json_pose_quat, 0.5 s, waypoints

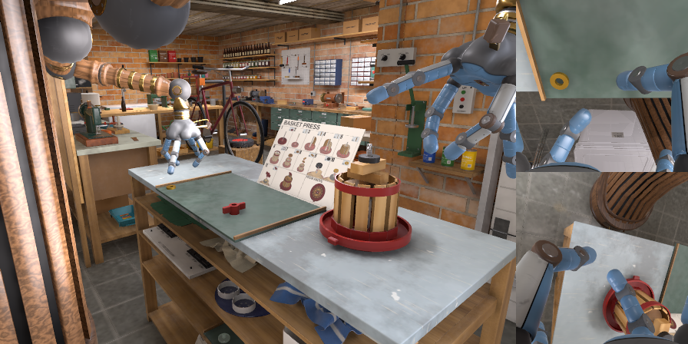R 456 -496 329, -39 23 -89, 53 85 -1, 27, tips 0 -24 179, 146 0 158, 0 23 179, -146 0 157. L 482 439 116, 1 0 -100, 67 -75 1, 51, tips 0 37 168, 146 0 158, 0 -34 163, -146 0 157. Base. Camera -117 -721 439, 61 74 -27, 77 -64 -2
{"right": {"position": [0.456, -0.496, 0.329], "rotation": [0.223, -0.267, -0.936, -0.061], "gripper": 0.027, "thumb": [0.000, -0.024, 0.179], "index": [0.146, 0.000, 0.158], "middle": [0.000, 0.023, 0.179], "ring": [-0.146, 0.000, 0.157]}, "left": {"position": [0.482, 0.439, 0.116], "rotation": [0.003, 0.934, 0.356, 0.002], "gripper": 0.051, "thumb": [0.000, 0.037, 0.168], "index": [0.146, 0.000, 0.158], "middle": [0.000, -0.034, 0.163], "ring": [-0.146, 0.000, 0.157]}, "base": [0.000, 0.000, 0.000]}

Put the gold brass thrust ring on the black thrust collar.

{"right": {"thumb": [0.000, -0.023, 0.179], "index": [0.145, 0.000, 0.158], "ring": [-0.146, 0.000, 0.158]}, "left": {"position": [0.453, 0.531, 0.047], "rotation": [-0.001, 0.933, 0.360, -0.001], "gripper": 0.050, "thumb": [0.000, 0.034, 0.164], "index": [0.146, 0.000, 0.157], "middle": [0.001, -0.034, 0.163], "ring": [-0.147, 0.000, 0.157]}}
